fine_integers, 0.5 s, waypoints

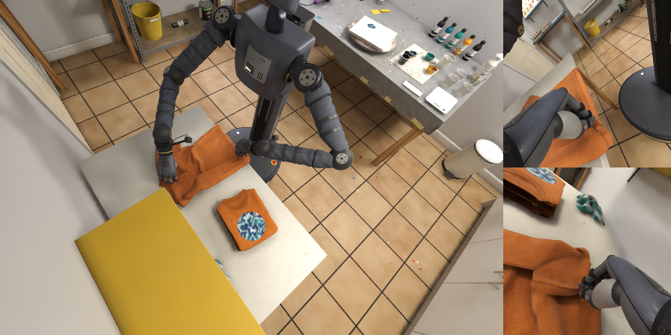R 638 8 39, 6 7 -100, 62 78 9, 0, tips 16 41 124, 22 53 126, 4 51 125, -13 51 122, -29 53 110. L 297 141 31, 0 -2 -100, 13 99 -2, 0, tips 13 -47 123, 21 -53 126, 2 -50 127, -12 -47 122, -28 -49 110. Base. Camera 812 458 1040, -42 -21 -89, -65 75 13
63834,841,3865,10215,29356,1273,0,1555,4104,12435,2242,5301,12623,437,5128,12517,-1273,5098,12219,-2878,5323,10993,29685,14096,3075,2086,31340,-297,0,1319,-4726,12304,2132,-5301,12644,243,-4982,12662,-1246,-4702,12185,-2806,-4904,10964,0,0,0

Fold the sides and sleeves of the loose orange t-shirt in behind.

63562,263,2881,10236,29413,1100,3663,1507,2044,12477,2059,7283,12568,412,7271,12527,-1228,7240,12119,-2763,7462,10955,29681,14099,3078,2084,31340,-298,36,2066,-8063,10200,1881,-2741,11430,518,-3637,11894,-1246,-4786,12188,-2755,-4944,10961,-2,0,-5
